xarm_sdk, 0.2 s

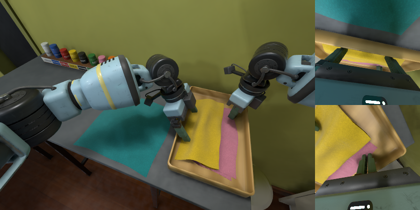R 508 -282 19, -1 0 -100, 61 -79 0, 5. L 479 -124 22, -20 -46 -86, 92 -40 0, 110. Base. Head -3 49. Camera 220 -4 412, 66 -3 -75, -5 -100 0
right.set_servo_cartesian([507.7, -281.8, 18.9, -179.9, 0.3, 37.7])
right.set_gripper_position(40)
left.set_servo_cartesian([479.3, -124.4, 22.1, -179.9, 30.3, 66.6])
left.set_gripper_position(850)
base.move(0.0, 0.0, 0.0)
head.move(-2.8, 48.8)

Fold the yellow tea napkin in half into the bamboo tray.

right.set_servo_cartesian([507.0, -284.8, 17.4, -179.9, 0.4, 37.7])
right.set_gripper_position(58)
left.set_servo_cartesian([479.4, -123.9, 19.2, -179.3, 30.0, 67.0])
